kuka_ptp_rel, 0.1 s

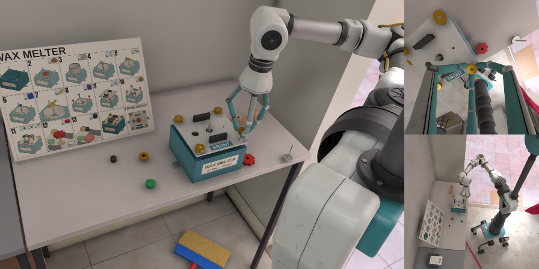R joints 93 81 -88 124 -89 92 36, 369 -312 146, 0 0 -100, -99 -14 0, 22, tips 0 -17 199, 16 9 199, -15 9 199. Torso joints 318. Base. Camera 0 390 753, 45 -63 -64, -74 -66 13

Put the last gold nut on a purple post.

PTP_REL {A1 -0.16, A2 0.05, A3 -0.06, A4 0.02, A5 -0.14, A6 -0.17, A7 -0.04}
GRIP(8.0)
